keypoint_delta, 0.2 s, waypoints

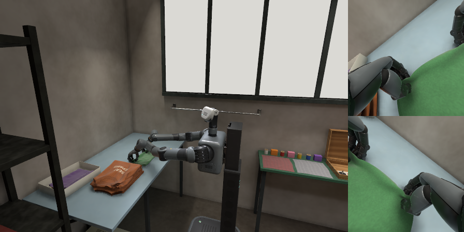R -297 862 1817, 3 100 -9, -94 6 33, 13, tips 18 36 120, 25 64 123, 6 68 124, -14 68 121. L -375 862 1642, 6 100 4, 94 -4 -34, 15, tips 18 -36 120, 25 -65 123, 6 -69 123, -14 -68 121. Base. Camera 1680, 0 26 97, 100 1 0

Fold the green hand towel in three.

R504505500487501504512499495t501507499i500493499m500495499r500495500 L503504498487501505514500496t501492498i500508499m500508499r500507500 B500500501
